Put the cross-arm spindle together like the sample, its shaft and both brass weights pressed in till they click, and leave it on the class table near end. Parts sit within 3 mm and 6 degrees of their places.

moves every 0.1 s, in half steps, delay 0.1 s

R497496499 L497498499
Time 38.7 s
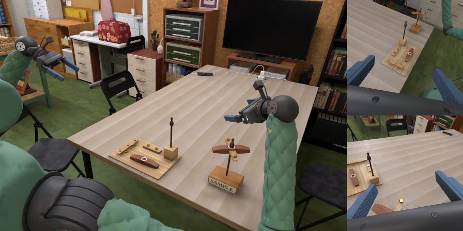C528 R562602464463543582579467552110e567682350 L388591515585550484480504402110e268662498

R496492497 L496494497
R496484497e501486502 L496484497e505492502
R499472498e498474501 L497474499e504478500
R498462496e498464501 L499462498e504468500
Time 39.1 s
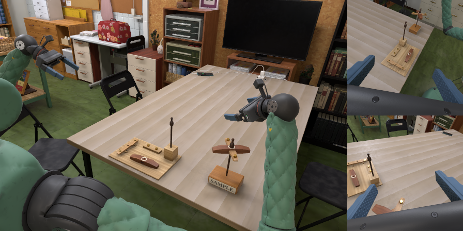C528 R562600464463543582579467552110e568681350 L388589515585550484480504402110e268660498

R496454497e503456501 L498454496e505460502
R497444499e507446501 L496444497e507454505
R497444499e505448502 L497448499e507456505
R496452497e501454502 L497454499e505460502
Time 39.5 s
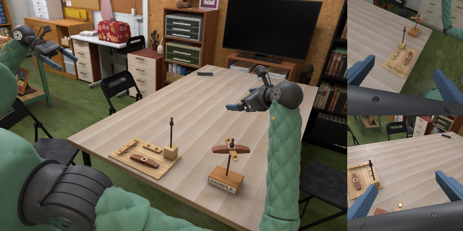C528 R562588464463543582579467552110e568668350 L388577515585550484480504402110e268648498

R496452497e501454502 L496454497e505460502
R497452499e501454502 L496452497e505460502
R497454499e501456502 L496454497e505460502
R496456497e501458502 L497458499e505464502
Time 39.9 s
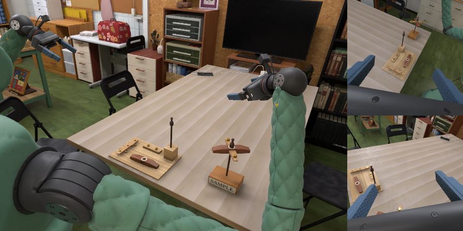C528 R562578464463543582579467552110e568659350 L388567515585550484480504402110e268639498

R498456496e501458502 L497458499e505464502
R498456496e500458500 L496458497e505464502
R497456499e500458500 L496458497e504462500
R497454499e501456502 L496456497e505460502
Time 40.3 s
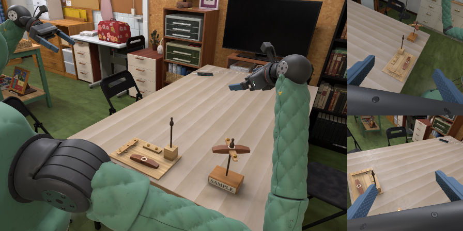C528 R562569464463543582579467552110e568650350 L388559515585550484480504402110e268630498

R496454497e501456502 L497456499e505460502
R496458497e500458500 L497458499e505464502
R496462497e498464501 L496464497e504468500
R496472497e496472502 L498474496e503476496
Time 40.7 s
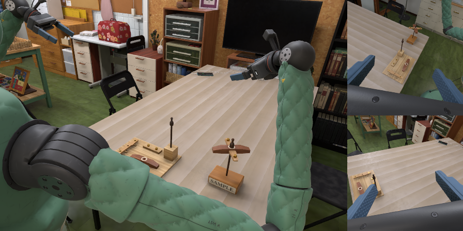C528 R562561463463543582579467552110e568641350 L388550515585550484479504402110e268621498

R497484499 L496486497
L497494499
hold
hold
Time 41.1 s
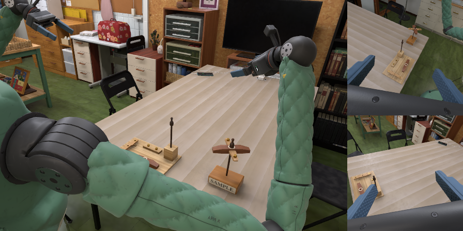C528 R563559464463543582579467552110e568640350 L388549515585550484479504402110e268619498

hold
L495496496
B498501495
R496496497 B493504483
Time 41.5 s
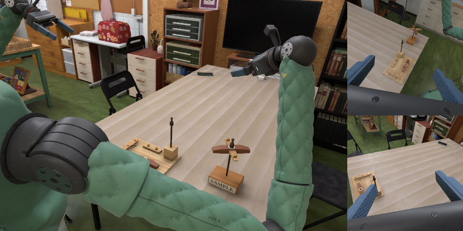C528 R563559462464543583579467552110e567640349 L389549515585550483479504402110e269619498

B488507469
B483510456
B478512444
B475514437
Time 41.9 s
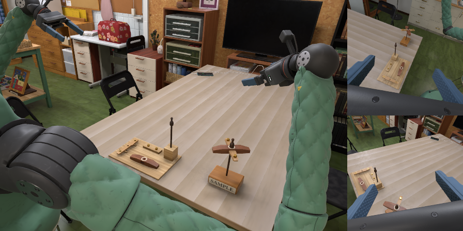C528 R570559432475543587585467541110e559640319 L404548506582550473466504406110e283619506

B474516432
B473516429
B474515432
B476514437
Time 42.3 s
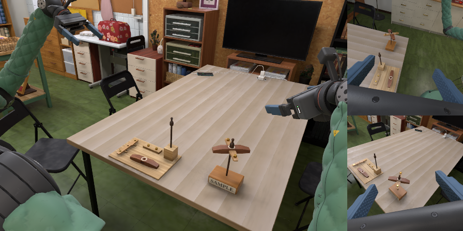C528 R573559388491543590591467525110e545640285 L424548492576550458450504414110e301619512

B480512446
B484509459
B489506472
B495502487
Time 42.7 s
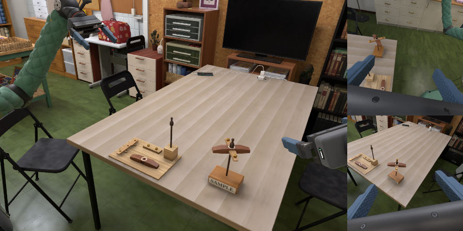C528 R569559353504543590594467511110e524640252 L437548478569550447438504422110e321619516

hold
hold
hold
hold
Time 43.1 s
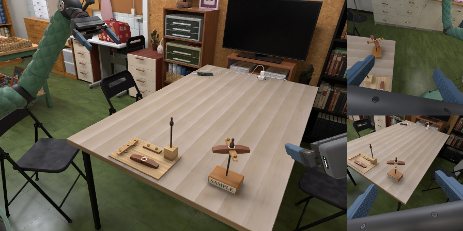C528 R569560350506543590594467510110e521640247 L439549477568550446436503423110e324619517

hold
hold
hold
hold
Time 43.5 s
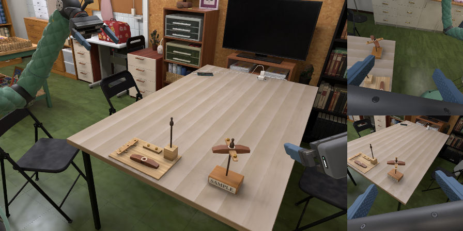C528 R569559350506543590594467510110e521640247 L438548476568550446437504423110e324619517

hold
R480514522496492502500 L499522507500490504496
R462534544494486505495 L502546517498480510490
R449548562492480506500 L504564525497474513500
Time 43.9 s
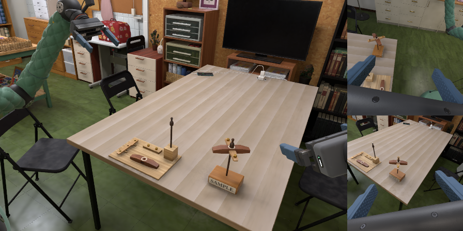C528 R567562354501545589594469514110e521640248 L439552478569552450441502420099e322620517

R444552570492476506492 L507574526496470513494
R441558573490474507500 L507582526497466515500
R440558571491476509500 L507578528497466515494
R441556569491476509496e512504528 L505576527497468515500
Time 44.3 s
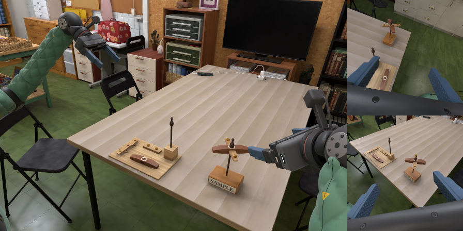C528 R553576371481551584591477534102e522641251 L442571484574559467464493407088e309623514

R442558570490474507493e516504535 L505578527498468514495
R441558573490474507500e518504540 L506580529498466514500
R442556570491476509497e518506545 L505578527497468515494
R442556570491476509500e518514556 L503580528497468515500
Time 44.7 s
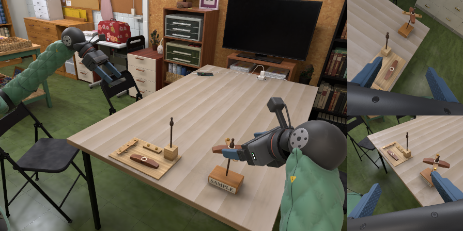C528 R543588385465555576585484551092e525642256 L443587490573566482486489402077e304625513

R444556570492476506497e516520566 L503578528497466515494
R442558570492476506500e513524574 L505580527498466517500
R444554570492478506497e510528576 L504578525498468514494
R444554570492480506500e505532580 L502576526498468514500
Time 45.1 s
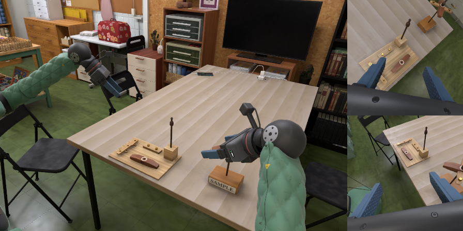C528 R529603403447557563573494568086e528647272 L445608497566575500516486402065e301629511

R444554570494482505497 L502576526497468515494
R443556572496484505500 L502580526497466515500
R446556570496486502497 L501578524497468515494
R446556570496488502500 L501576524498468517500
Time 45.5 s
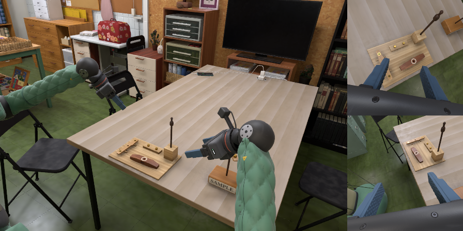C528 R519615417438557554565499576080e528652284 L446623502557582511538486409053e302632510

R449554571498490501497 L501576524498468517494
R447556572498490501500 L503578523498466514500
R449554571500492500496e478540575 L501576524498466514494
R447556572502494499500 L500576522497468515500
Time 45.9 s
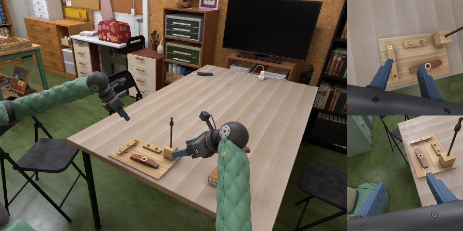C528 R506630435433557547558501582073e524662303 L447644508540589523564491424041e308639508

R447554572502496499497 L502576521497468515495
R449554571500496500500 L502578521497468515500
R449556571500494500497 L501580520498470514500
R450556573502494499500e467530571 L499572516499476512500
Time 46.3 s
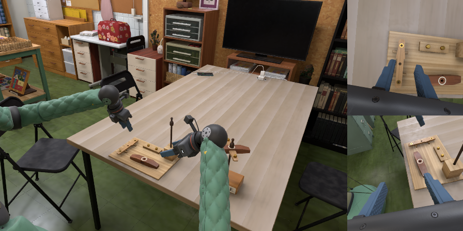C528 R495643452430557544554501584067e518668316 L448662513523593528581497441036e314645505

R450556573502496499497e465528572 L500558509499486507500
R449556571500496500500e466524569 L499532503
R447556572502494499497e467522571 L497510499501498502497
R449558571501494497500e466518569
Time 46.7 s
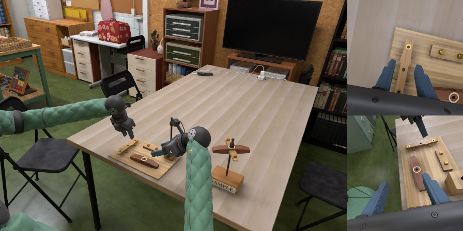C528 R484656468429557541550500587061e511674330 L448670515518594529585500447036e315648504

R453560567501496497500e463516564
R465558550500498500500
R482550525500498500500
R491530509
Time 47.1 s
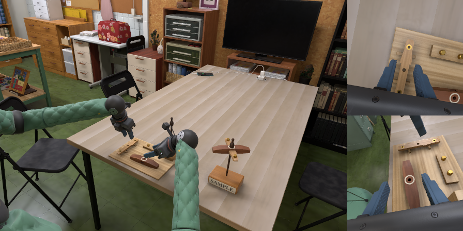C528 R476668479428557539547501588061e506676338 L448670515518594529585500447033e316648504

R498506501
hold
hold
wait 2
R503496496 L500496496
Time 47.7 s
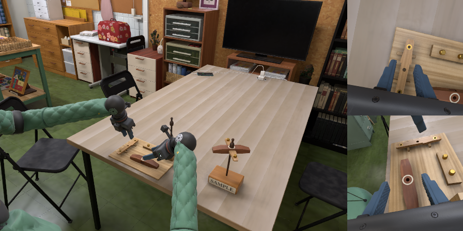C528 R475670480428558538547500588061e504677339 L448670515518594529585500447033e315648504

R502494495 L502494495
hold
hold
hold
R502520499 L511508512
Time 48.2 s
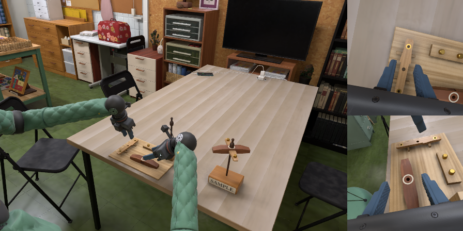C528 R476670480428558539547500588061e505677339 L448670515518594529585500447033e316648504

R504542500 L522522529
R504546500 L529534539499500498500
R502534499 L529534539501500497500
R501528497 L520530526
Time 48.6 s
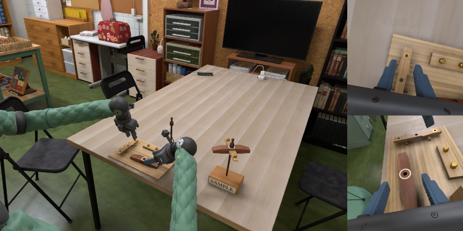C528 R476677480428557539547500588061e503679338 L452675520518594528585500447033e319649503

R500524496 L508524512
R498514496 L503522501
R499502498 L499520498
L499512498
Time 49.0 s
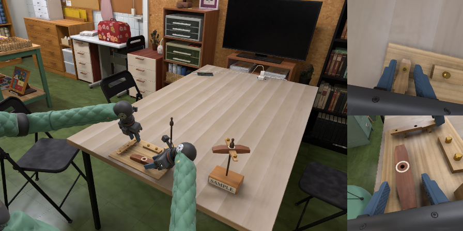C528 R476683480428557539547500588061e502680337 L455682524519594529585500447033e320651502

L501502497
hold
R499496498500500500460 L501496497500500500467
R499496498500500500460
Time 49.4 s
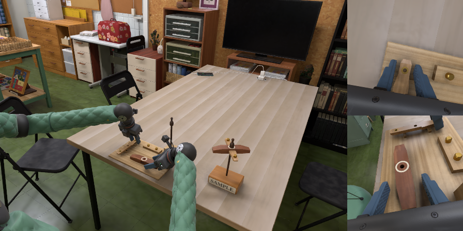C528 R477683480428558539547500588061e502680337 L455684524519594529585500447033e320651502

R501498497500500500460
R501498497
R499496498502500499461
R499496498e492506511
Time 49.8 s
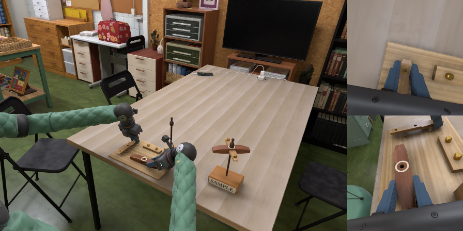C528 R477683480428558539547500588029e502680337 L455684524519594529585500447019e320651502

hold
hold
hold
hold
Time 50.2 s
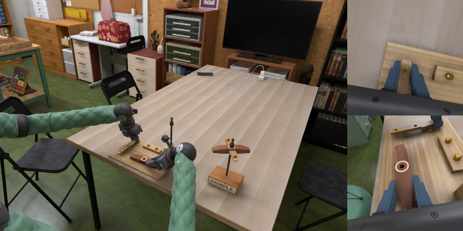C528 R476683480428558539547500588029e501681337 L455684524519594529585500447019e320651502

hold
R501466497 L502466499
R501434497 L509438504
R501410497 L534432523500502500500
R499402498501502502500 L560444541500504500500
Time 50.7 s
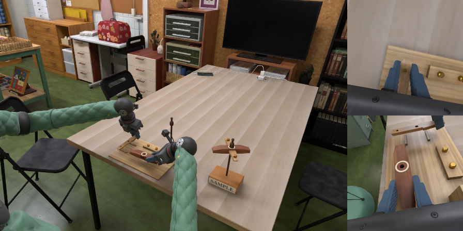C528 R477674480428558539547499588029e504679338 L457676525519594529585499447019e322649503

R502394499501504502500e516474530 L572448553500506500500
R499396498500504500500e515474533 L575452554500506500500
R497392499500504500500 L576452555502506499500
R500394500501504502500 L575454554502506499500
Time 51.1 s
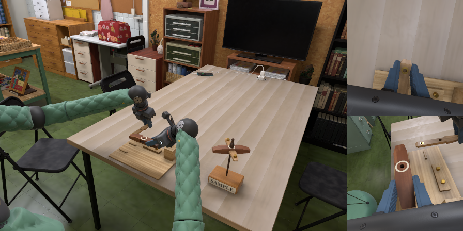C528 R477651481429558541550499587029e508673343 L473665537520594527582499443019e337642506

R502390504501506502500 L576452555502506499500
R504396512500506500500e516460548 L575452554502506499500
R509404527500506500500e511458560 L575454554502506499500
R515412546500506500500 L576454555502506499500
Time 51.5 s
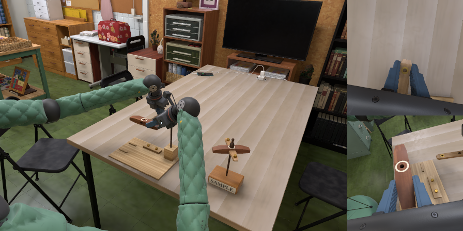C528 R477629483431558544553500585029e513664350 L490656550521594526579500439019e355633508

R521438568500508500500 L575454554502506499500
R526462586502510499500 L576452555502506499500
R529490595502510499500 L576452555502506499500e611438470
R530508597502510499500 L572454553502506499500e614432464
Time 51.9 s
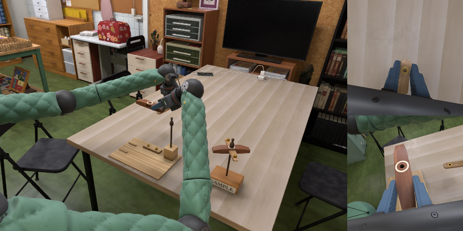C528 R484618502434558548559500581029e514652368 L509646564522594525576499435019e380617505

R530524593500510500500 L561460545504504498500e607434463
R530536588502510499500 L547468534504502498500
R526552586502508499500 L524480517502502499500
R524558578502508499500e465492554
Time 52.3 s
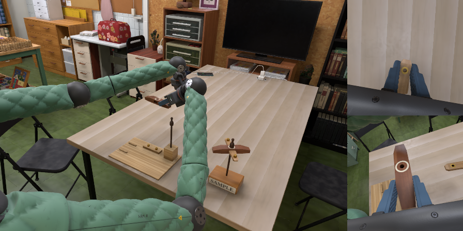C528 R490624520436557552563500578029e511648377 L519640572523594525575499433019e393608500

R525556566502508499500
R526548559500506500500
R530536545499504498500
R528526533
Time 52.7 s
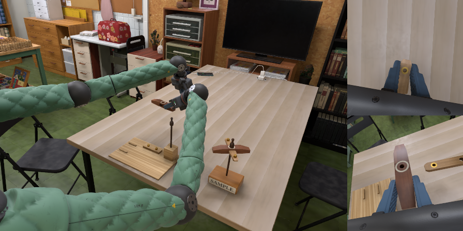C528 R497636536439557554566500575029e505644388 L519640572523594525574500433019e394607500

R517514516502502499500
hold
hold
hold
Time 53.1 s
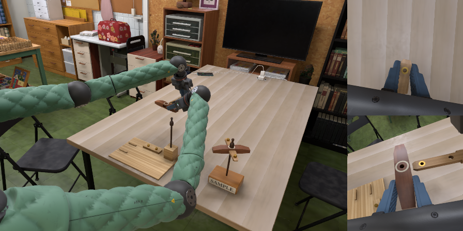C528 R499638538439557555567500574029e505644389 L519640572523594525574500433019e394607500

L499496498
hold
hold
R497496499
hold
